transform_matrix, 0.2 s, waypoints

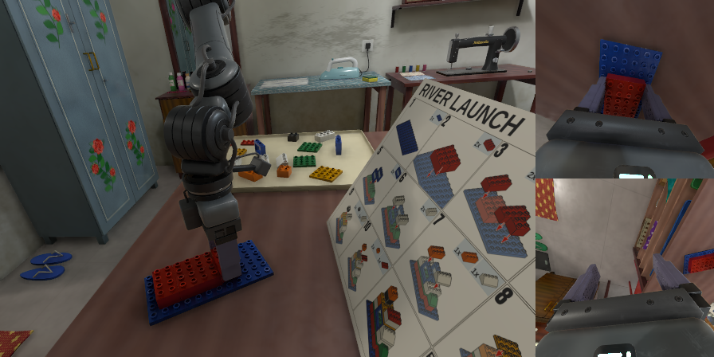R 280 -146 213, 0 0 -100, 0 100 0, 94. L 428 209 32, -1 0 -100, 100 8 -1, 62. Base. Camera 809 172 351, -85 28 -45, 35 93 -9
right matrix: -1.000 0.000 0.001 0.280 0.000 1.000 0.000 -0.146 -0.001 0.000 -1.000 0.213; gripper: 0.094
left matrix: -0.077 0.997 -0.007 0.428 0.997 0.077 0.003 0.209 0.003 -0.007 -1.000 0.032; gripper: 0.062
base: 0.000 0.000 0.000

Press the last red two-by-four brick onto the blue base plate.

right matrix: -1.000 0.000 0.000 0.280 0.000 1.000 0.000 -0.146 0.000 0.000 -1.000 0.213
left matrix: -0.078 0.997 -0.006 0.425 0.997 0.078 0.002 0.209 0.002 -0.006 -1.000 0.023; gripper: 0.051
